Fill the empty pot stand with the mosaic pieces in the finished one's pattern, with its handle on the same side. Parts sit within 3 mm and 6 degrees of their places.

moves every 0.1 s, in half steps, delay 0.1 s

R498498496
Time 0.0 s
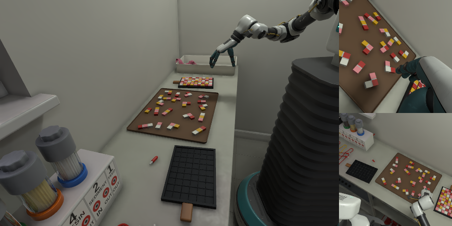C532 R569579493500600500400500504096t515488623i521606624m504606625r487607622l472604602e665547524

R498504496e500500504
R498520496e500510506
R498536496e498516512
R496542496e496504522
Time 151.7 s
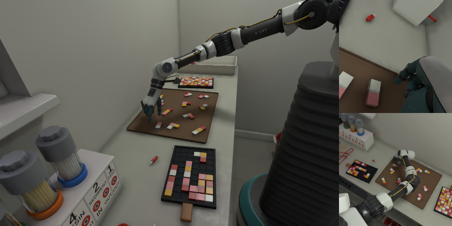C532 R475616429499600498448498415039t515510624i515583626m506544575r490540567l479539560e561545468

B493493493
B493492493
B493492493
B493492493
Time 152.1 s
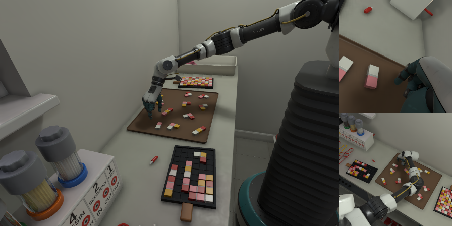C532 R475616439499600498446498416039t515510624i515583626m506544575r490540567l479539560e562545476

B493493493
B492493493
B492493493
R504496500 B493493494
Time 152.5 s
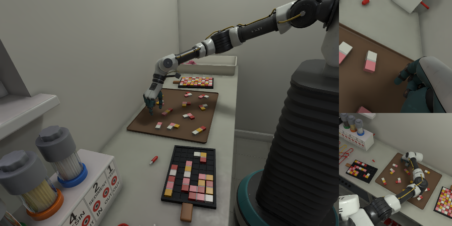C532 R475616446499600498444498417039t515510624i515583626m506544575r490540567l479539560e563545481

B494493494
B494493494
B494494494
B495495495
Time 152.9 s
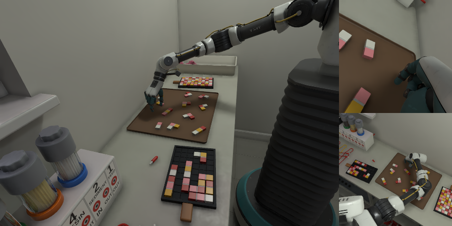C532 R475616454499600498443498418039t515510624i515583626m506544575r490540567l479539560e564546487

B495495496
B496495496
B497496496
B497497497
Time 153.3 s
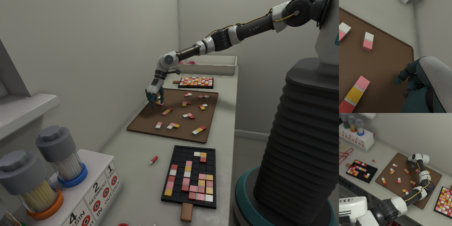C532 R476616460499600498442498419039t515510624i515583626m506544575r490540567l479539560e565545492

hold
B499499499
hold
hold
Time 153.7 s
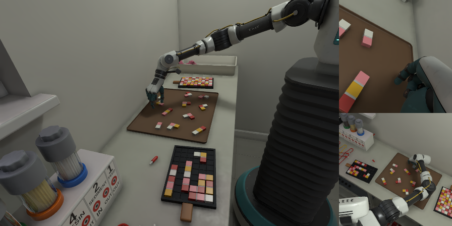C532 R476616462499600498441498419039t515510624i515583626m506544575r490540567l479539560e565545494

B499500500
B499499499
B499498498
B498498498
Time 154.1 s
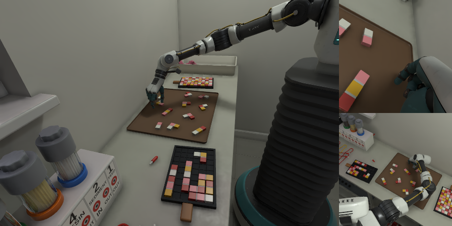C532 R476616462499600498441498419039t515510624i515583626m506544575r490540567l479539560e566546494

B498498499
B498498498
B498498497
B497497497
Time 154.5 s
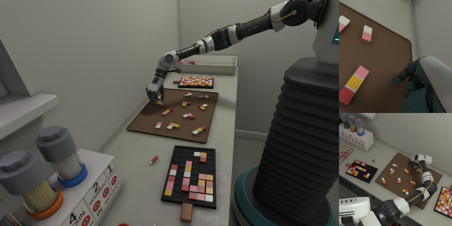C532 R476616465499600498440498420039t515510624i515583626m506544575r490540567l479539560e566546496

B497497498
B497497497
B496496497
B496496497
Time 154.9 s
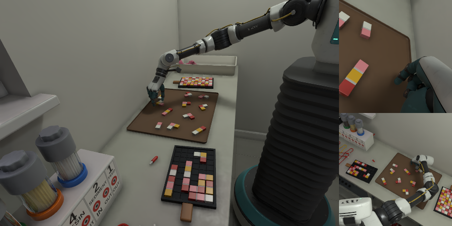C532 R477616468499600498440498420039t515510624i515583626m506544575r490540567l479539560e567546498

B497496497
B497496496
B496496496
B496497496
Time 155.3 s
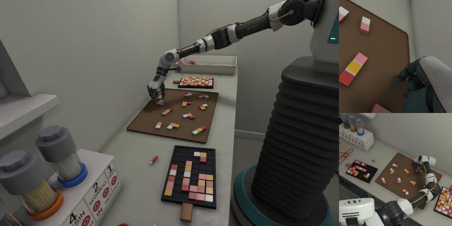C532 R477616473499600498439498421039t515510624i515583626m506544575r490540567l479539560e567546502

B496497497
B497496497
B497496497
B497497497
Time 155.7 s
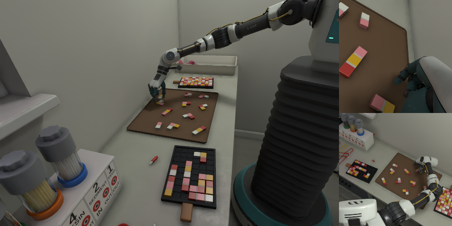C532 R478616477498600498438498421039t515510624i515583626m506544575r490540567l479539560e568546505

B497497497
B497497497
B497498498
B498498498
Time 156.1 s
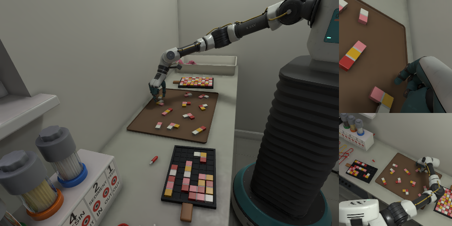C532 R478616480499600498437498422039t515510624i515583626m506544575r490540567l479539560e569546508

B499498498
B499498498
hold
B499500500
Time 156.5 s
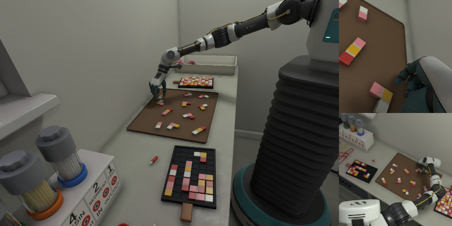C532 R478616482499600498437498422039t515510624i515583626m506544575r490540567l479539560e569546510

hold
hold
hold
hold
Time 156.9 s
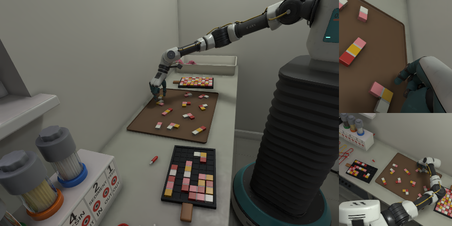C532 R478616482499600498437498422039t515510624i515583626m506544575r490540567l479539560e569545510

R502508494
R501518492502498501500
R501524492
R502520494
